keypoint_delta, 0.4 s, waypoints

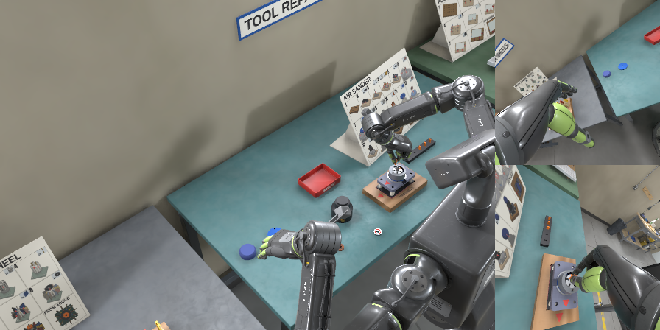R 401 1266 1294, 1 100 1, 97 -1 23, 0, tips 15 41 124, 17 55 125, 7 45 64, -10 41 58, -21 41 52. L 5 1019 714, 0 100 0, 72 0 -69, 96, tips 15 12 123, 21 -106 124, 4 -106 125, -13 -107 122, -28 -104 102. Base. Camera 2266, -7 69 72, 100 10 0

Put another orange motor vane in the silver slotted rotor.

R501511501499500500499501500t501507498i501493498m500500500r501500501l500500500 L501500500499499501499499501t500500500 B500500500
